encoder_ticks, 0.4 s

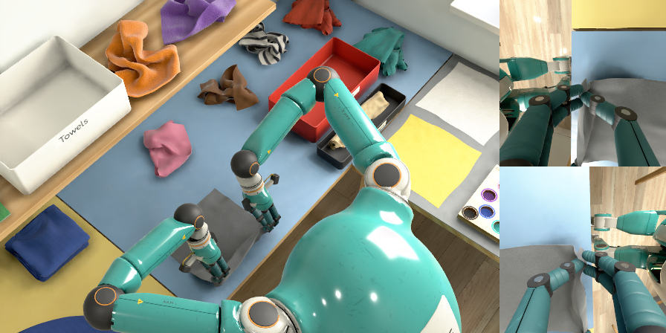R joints 117 55 -85 122 -72 79 90, 338 -70 65, -28 0 -96, -96 1 28, 0, tips 0 -7 144, 12 7 146, -12 7 145. L joints 116 67 -87 127 -73 78 83, 342 130 64, -27 -1 -96, 96 0 -27, 0, tips 0 6 144, 12 -7 145, -12 -6 145. Torso joints 360. Base. Camera -251 590 1614, 40 -41 -82, -75 -65 -4
3375,2674,1085,3439,1228,2945,3071,0,0,-7,144,12,7,146,-12,7,145,3368,2805,1059,3498,1220,2935,2991,0,0,6,144,12,-7,145,-12,-6,145,360,0,0,2048

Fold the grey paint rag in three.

3367,2670,1074,3424,1261,2938,3047,0,0,0,140,12,2,143,-12,2,143,3353,2797,1056,3481,1247,2940,2973,0,0,0,141,12,-3,143,-12,-1,143,361,0,0,2048
